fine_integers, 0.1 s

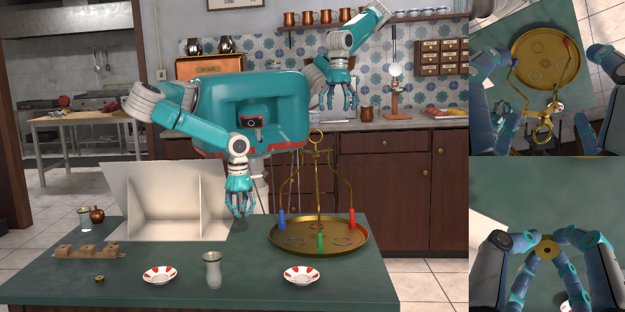R 363 -196 113, 0 0 -100, 71 -70 0, 19, tips 0 -17 123, 17 0 123, 0 15 124, -15 0 123. L 311 193 394, 5 -9 -100, 12 99 -8, 98, tips 0 57 123, 53 0 123, 0 -54 123, -54 0 123. Base. Camera 1558 -651 575, -91 34 -22, 36 93 -7
36313,-19613,11349,28959,12098,54,1888,0,-1690,12331,1726,0,12316,0,1538,12357,-1543,0,12273,31095,19281,39427,1788,30802,-1272,9755,0,5684,12305,5252,0,12304,0,-5411,12304,-5438,0,12296,0,0,0

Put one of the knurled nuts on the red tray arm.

35208,-16843,14621,27993,14216,-90,414,0,-511,11747,26,-100,11416,100,-262,11457,-43,-100,11473,32830,19752,34912,3211,30092,-2362,8195,0,5084,12306,4052,0,12304,0,-4211,12304,-4238,0,12296,-28,0,-4
